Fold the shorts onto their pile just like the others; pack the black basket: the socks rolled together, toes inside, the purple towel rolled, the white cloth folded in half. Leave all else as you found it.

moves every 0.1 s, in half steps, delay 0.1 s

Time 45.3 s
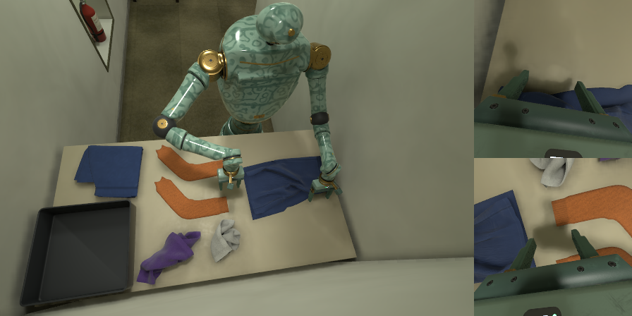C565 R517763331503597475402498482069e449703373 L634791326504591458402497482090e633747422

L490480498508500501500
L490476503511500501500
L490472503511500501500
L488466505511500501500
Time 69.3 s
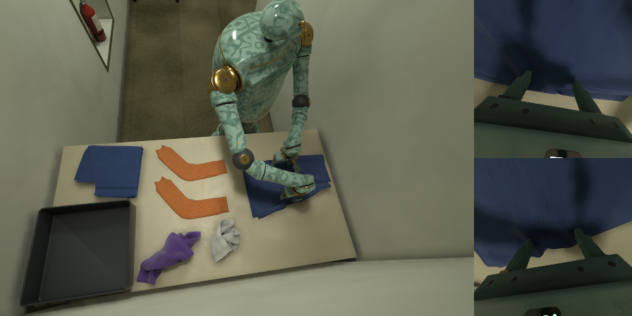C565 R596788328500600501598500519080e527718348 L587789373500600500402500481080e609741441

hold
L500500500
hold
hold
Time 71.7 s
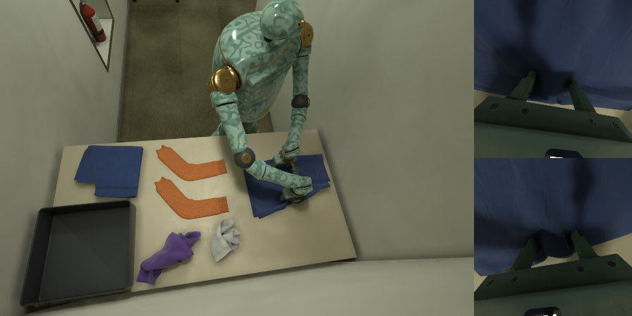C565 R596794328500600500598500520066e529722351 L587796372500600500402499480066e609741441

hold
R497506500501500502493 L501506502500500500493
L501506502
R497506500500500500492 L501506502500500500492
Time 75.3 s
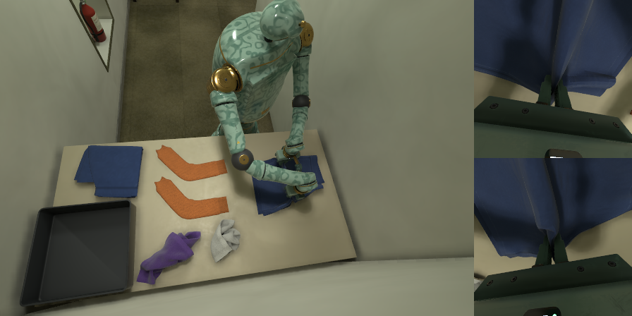C565 R596779328500600500598500520007e526716346 L587781372500600500402500480008e610739439

R500462500 L500462503e530474486
R500462500 L500462503e531472485
R499464498 L498464501e528470484
R499478498 L498478501e518480490
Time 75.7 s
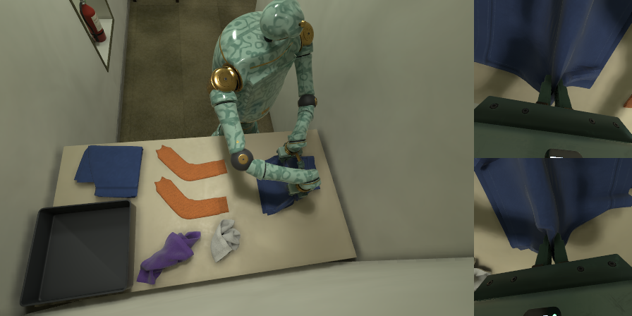C565 R596772328500600500598500520007e525712344 L587773372500600501402500480008e616733436

hold
hold
hold
hold
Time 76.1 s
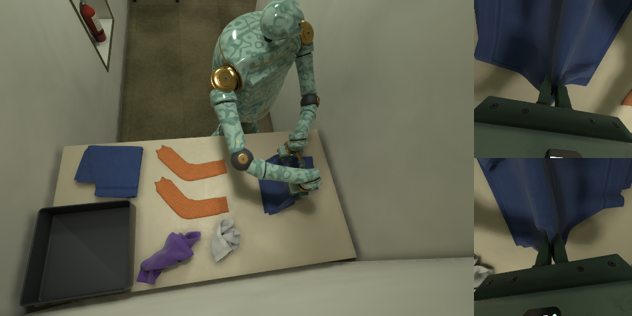C565 R596771328500600500598500520007e525711344 L587772372500600501402500480008e617732436

R500496500 L500496503
R500488500e501492502 L500488503e510482497
R500478500e501482504 L500478500e515462496
R500468500e502472509 L498468501e512448495
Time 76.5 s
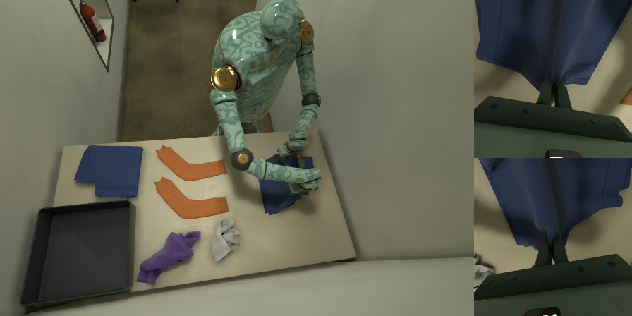C565 R596769328500600500598500520007e525711344 L588770372500600500402500480008e618731436

R498458501e500464510 L500458503e510440500
R498450501e500458510 L500450503e509436498
R500446500e502456509 L498446501500500500500e509434498
R500450500e502458509 L498450501e506438498
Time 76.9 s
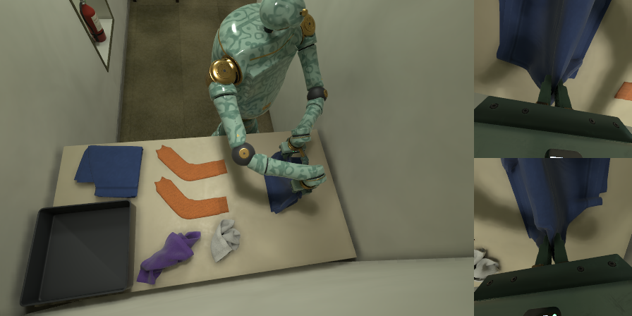C565 R596758328500600500598500520007e526701347 L587760372500600500402500480008e621715435

R498456501e502460509 L500454503e503444500
R498458501e502460509 L500458503e501448502
R500460500e502460509 L500460503e498452501
R500458500e502460509 L498458501e498450501
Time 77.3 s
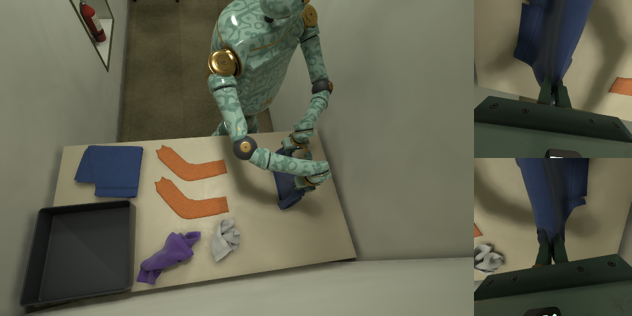C565 R596750328500600500598500520007e526694348 L587751372500600501402500480008e621706435

R500456500e502458509 L498456501e500448500
R500460500e502460509 L500458503e498450501
R500460500e502460509 L500458503e498450501
R500456500e501458507 L500458500e498448501
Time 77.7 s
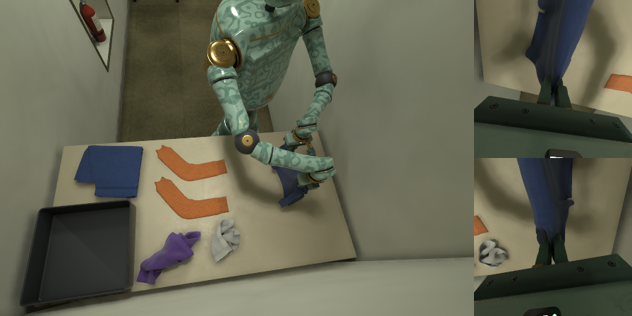C565 R596741328500600500598500520007e527685350 L587742372500600501402500480008e621695436

R500456500e501458507 L500456500e500448500
R498458501e501460507 L500458503e500450500
R498456501e501460507 L500456503e500450500
R500454500e502460506 L498454501e500450500
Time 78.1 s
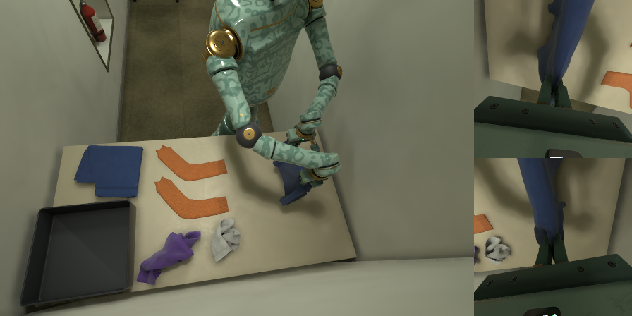C565 R596732328500600500598500520007e527676352 L588733372500600501402500480008e621684436

R500460500e502462506 L498458501e499452498
R500462500500500500500e502462506 L500462503e500454500
R500458500e502462506 L500460503e500452500
R500460500e502464506 L500460503e500452500
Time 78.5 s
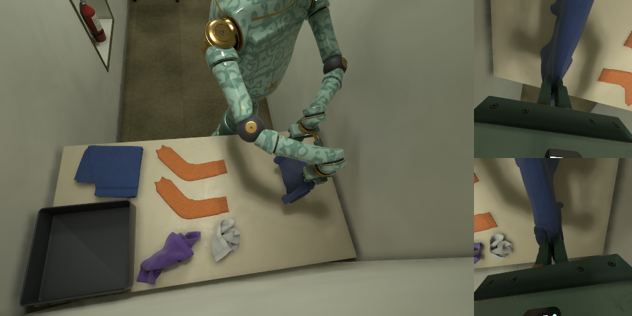C565 R596722328500600500598500520007e528666353 L588723372500600500402500480008e621671436

R498468501e504466507 L498466501e497454500
R498476501e504476507 L498476501e497464500
L498486501e502478499
R500496500 L500496503
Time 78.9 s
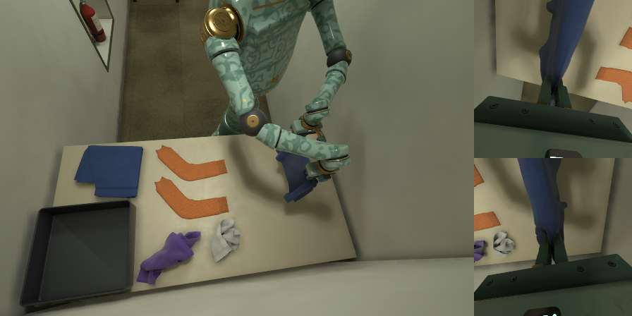C565 R596717328500600500598500520007e528660355 L587718372500600500402500480008e621663436

hold
hold
hold
hold
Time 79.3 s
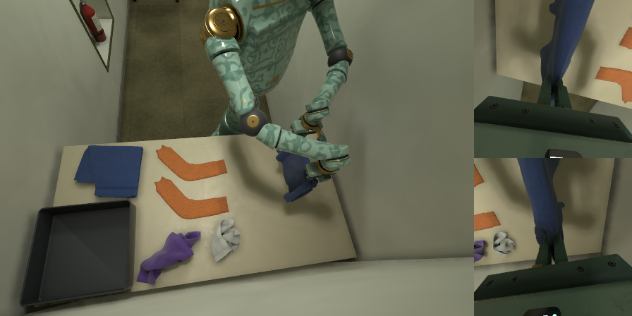C565 R596717328500600500598500520007e528661355 L588719372500600500402500480008e621663436

hold
hold
hold
hold
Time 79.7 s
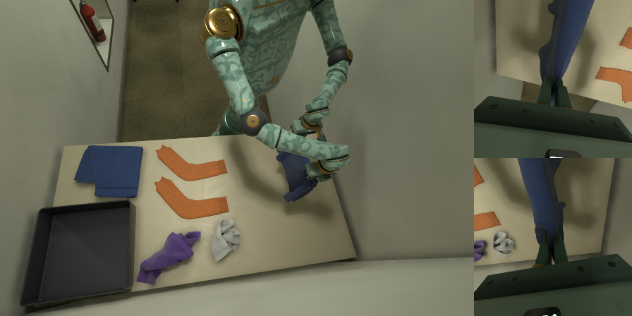C565 R596717328500600500598500520007e528661355 L588718372500600500402500480008e621663436

hold
hold
hold
hold
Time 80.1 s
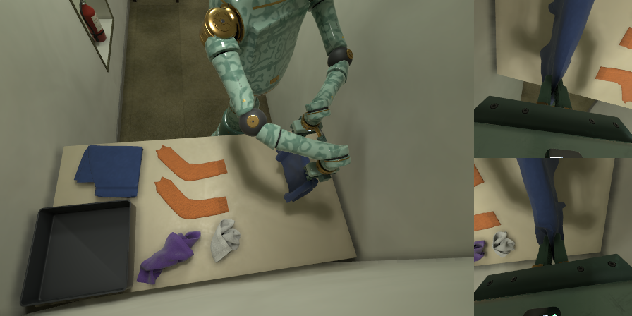C565 R596717328500600500598500520007e528661355 L588718372500600500402500480008e621663436

hold
hold
hold
hold
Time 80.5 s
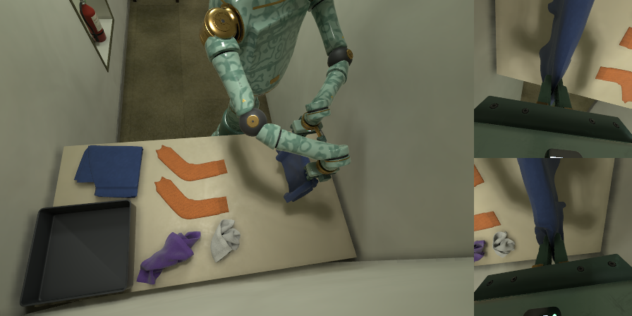C565 R596717328500600500598500520007e528661355 L588718372500600500402500480008e621663436

hold
hold
hold
hold
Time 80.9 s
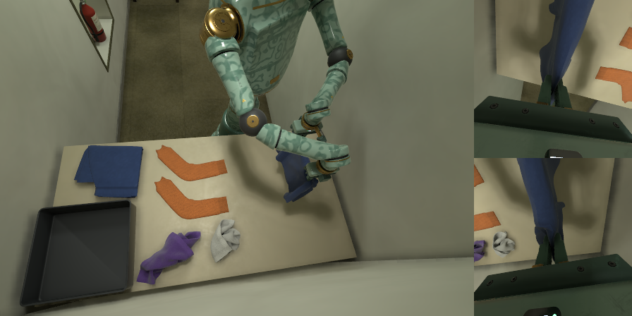C565 R596717328500600500598500520007e528661355 L588718372500600500402500480008e621663436

hold
hold
hold
hold
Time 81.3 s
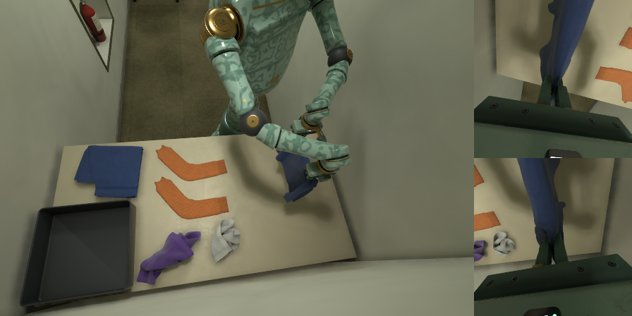C565 R596717328500600500598500520007e528661355 L588718372500600500402500480008e621663436

hold
hold
hold
hold
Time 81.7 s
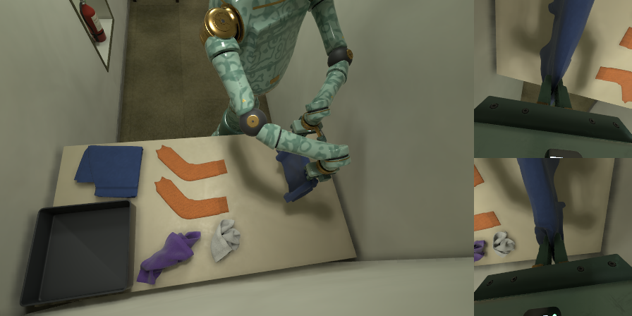C565 R596717328500600500598500520007e528661355 L588718372500600500402500480008e621663436

hold
B499499499
B498497497
B497493494
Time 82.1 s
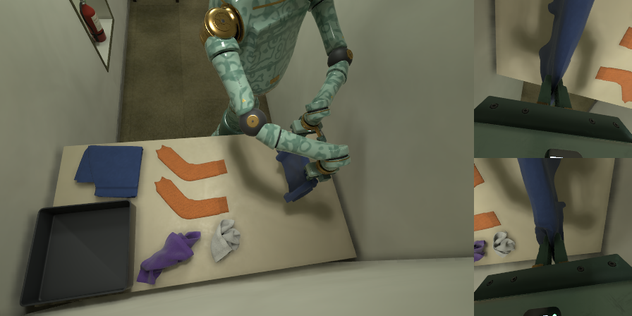C565 R596717328500600500598500520007e528661355 L587718372500600500402500480008e621663436

B495490491
B493487487
R497498500 B492484484
B490481482
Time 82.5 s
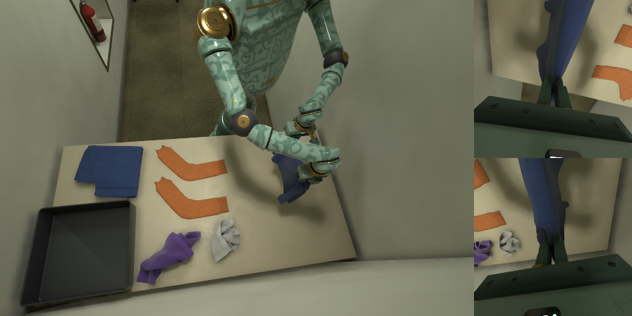C565 R586717325500600500599500516007e521660354 L579718369500600500401500484008e616663433

B488479479
B487476476
B486474474
B484471472
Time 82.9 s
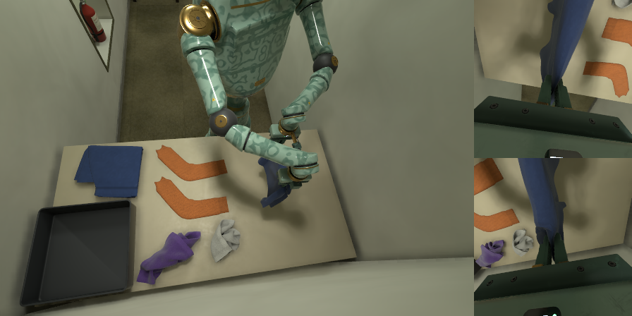C565 R563717319500600500600500509007e499660353 L559718364500600500400500491008e600663424

B483469470
B482467467
B480465465
B479463464
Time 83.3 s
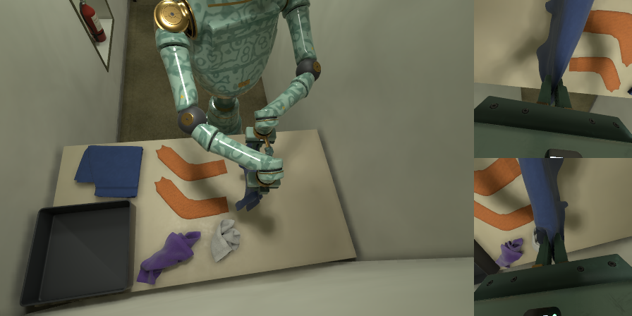C565 R533717314500600500600500499007e472660355 L534718360500600500400500501008e580663415

B479462463
B478461462
B477460460
B477459459
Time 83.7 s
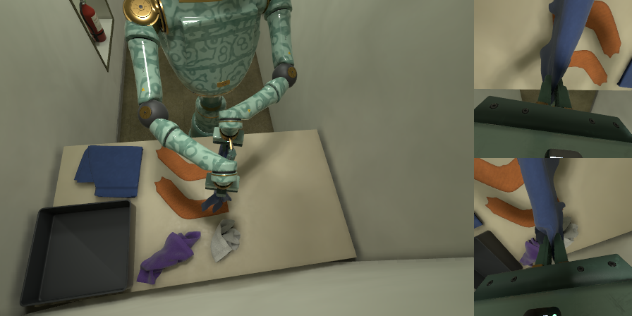C565 R501717313500600500599500489007e449660358 L507718358500600500401500511008e561663409

B477459459
B476458458
B476458458
B476457458
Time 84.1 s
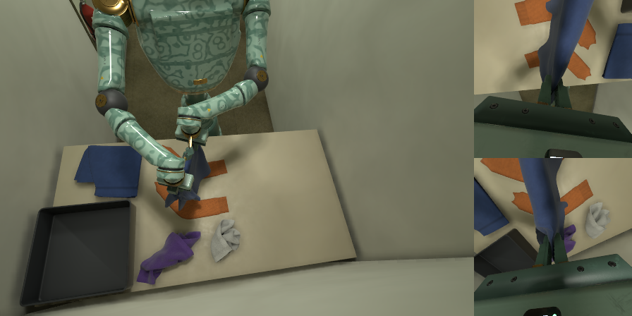C565 R462717315500600500597500477007e416661367 L473718359500600500403500523008e534663403

B476458459
B477459460
B478460461
B478461462
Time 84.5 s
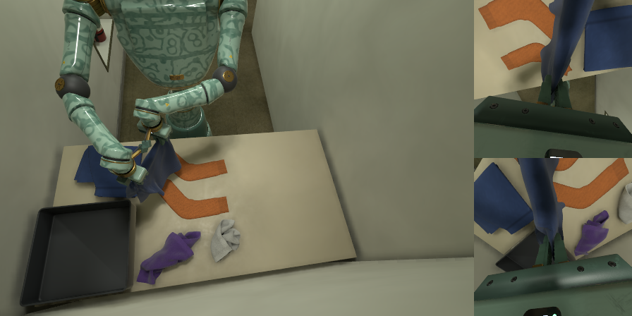C565 R419717323500600500593500464007e377661383 L436718365501600500407500536008e499663401

B478462462
B480464464
B481465465
R501498502500500500500 B482467467
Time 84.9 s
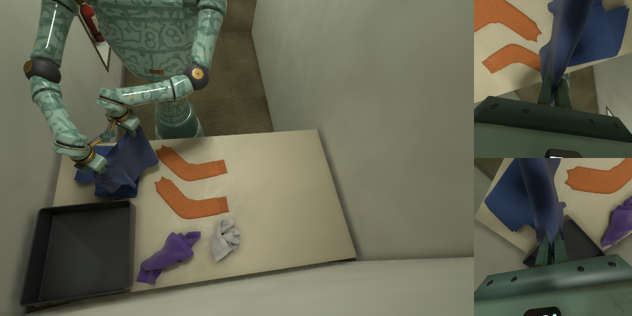C565 R390717333500600500589500455007e357661394 L411718373501600500411500545008e480663402

B482469469
B484471472
B485473474
B487476477
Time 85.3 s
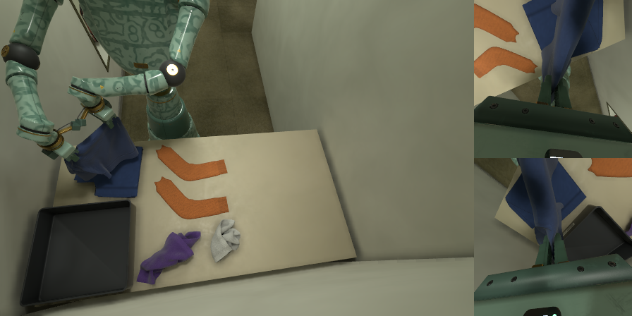C565 R364717344500600500585500447007e336661409 L389718382501600500415500553008e459663405

B488479479
B490481482
B492484485
R502498499 B494487487
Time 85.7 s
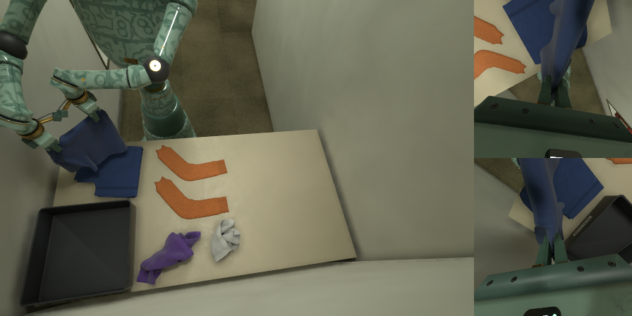C565 R347717353500600500581500442007e322661420 L374718389501600500419500558008e445663408

B495491490
B496493493
hold
hold
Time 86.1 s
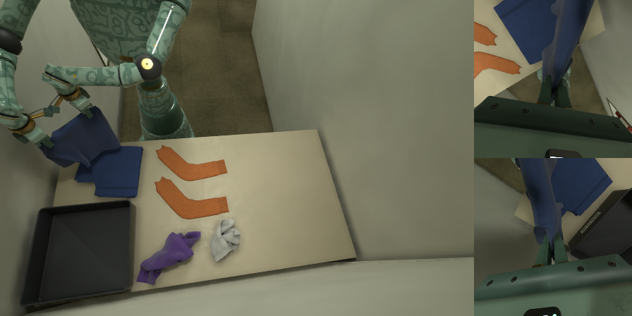C565 R340717357500600500580500440007e316660425 L368718393501600500420500560008e438663410

hold
hold
hold
hold
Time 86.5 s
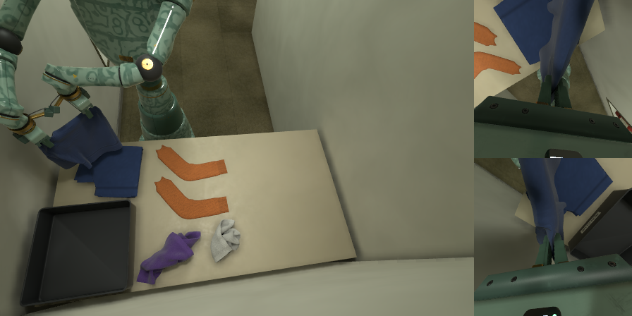C565 R340717357500600501580500440007e316660425 L368718392500600500420500560008e438663410

hold
hold
hold
hold
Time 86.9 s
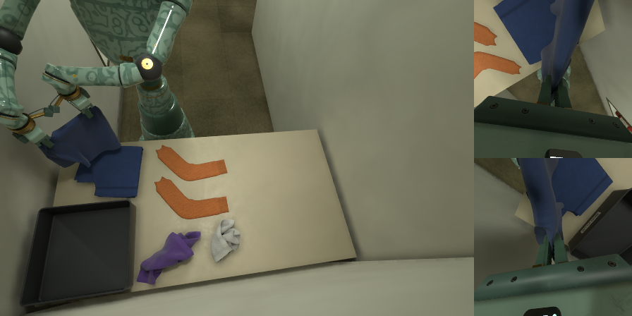C565 R340717357500600501580500440007e316660425 L368718393500600500420500560008e438663410

hold
hold
hold
hold
